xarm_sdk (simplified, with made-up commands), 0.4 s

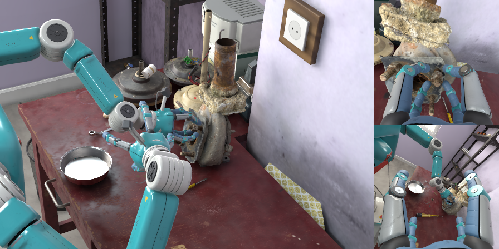R 372 -268 377, 16 94 -29, 96 -23 -19, 126, tips 0 -73 123, 72 0 123, 0 72 123, -72 0 123. L 661 -26 142, 93 -23 -30, 17 -45 88, 36, tips 0 25 123, 25 0 123, 0 -25 124, -24 0 123. Camera -99 -1242 1227, 41 68 -60, 87 -49 5
right.set_servo_cartesian([372.0, -268.4, 376.8, -146.5, -69.7, 44.9])
right.set_gripper_position(850)
right.move_thumb(0.0, -72.5, 123.2)
right.move_index(72.4, 0.0, 123.3)
right.move_middle(0.0, 72.4, 123.3)
right.move_ring(-72.4, 0.0, 123.3)
left.set_servo_cartesian([661.5, -26.4, 142.0, 109.0, -22.2, 68.6])
left.set_gripper_position(244)
left.move_thumb(0.0, 24.5, 122.9)
left.move_index(25.1, 0.0, 122.9)
left.move_middle(0.0, -25.0, 123.5)
left.move_ring(-24.4, 0.0, 123.3)

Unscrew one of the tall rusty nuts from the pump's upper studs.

right.set_servo_cartesian([371.9, -268.5, 376.8, -146.6, -69.7, 45.0])
left.set_servo_cartesian([660.4, -28.0, 142.0, 139.4, -66.5, 28.8])
left.set_gripper_position(171)
left.move_thumb(0.0, 19.5, 122.9)
left.move_index(21.2, 0.0, 122.9)
left.move_middle(0.0, -19.0, 123.5)
left.move_ring(-19.4, 0.0, 123.3)
